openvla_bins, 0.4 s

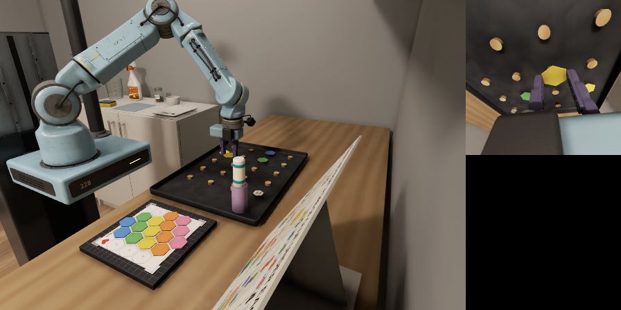R 3 -7 896, 3 92 40, -88 -17 45, 34. Base. Camera 1184, -2 -92 -39

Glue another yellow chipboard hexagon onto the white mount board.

87 154 67 128 128 128 110 128 128 128
